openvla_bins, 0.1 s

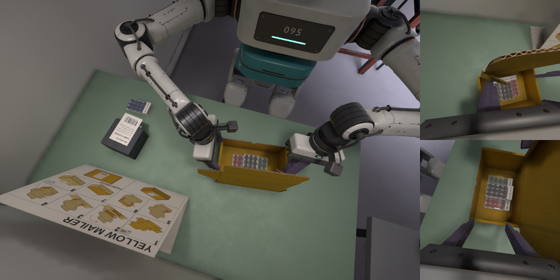R 28 46 697, 27 37 89, -14 93 -34, 90. L 229 106 617, -24 56 79, -97 -23 -13, 0. Base. Camera 1501, 0 -34 -94

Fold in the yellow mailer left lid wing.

128 128 128 128 128 128 180 122 134 126 124 130 126 0 128 128 128
